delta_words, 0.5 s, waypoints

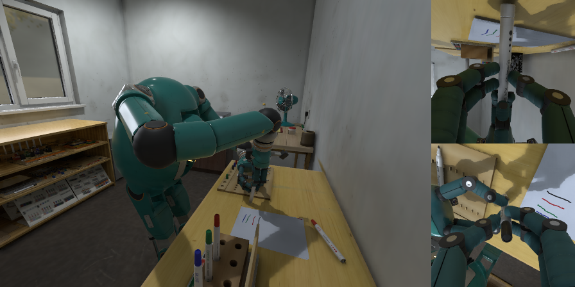R 141 308 607, 0 93 36, 3 36 -93, 5, tips 0 -11 145, 12 10 146, -12 12 147. L 138 350 631, 2 35 -94, 100 0 2, 9, tips 0 14 146, 12 -12 146, -12 -12 146. Base. Camera 428, 0 28 96, 100 -1 0

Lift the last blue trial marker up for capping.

R left 2 up 6 near 14 tipaway 0 close 5t500504499i500498499m500497499 L right 1 up 4 away 14 tipaway 1 ccw 1 tipleft 1 open 8t500504500i500495500m500495500
